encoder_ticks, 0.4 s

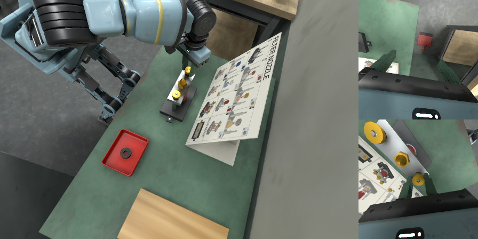R joints 167 11 -125 79 -45 78 164, 560 -68 139, 1 1 -100, -92 40 0, 29. L joints 159 43 -95 99 -63 104 -122, 487 221 197, 0 0 -100, 0 100 0, 110. Torso joints 262. Base. Camera 674 -513 650, -10 43 -90, 90 43 10
3952,2175,631,2949,1539,2940,3915,29,3857,2541,970,3179,1332,3227,665,110,262,0,0,2048

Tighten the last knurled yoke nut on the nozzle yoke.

3824,2229,838,2947,1365,3059,3477,44,3857,2541,970,3180,1332,3227,665,110,262,0,0,2048
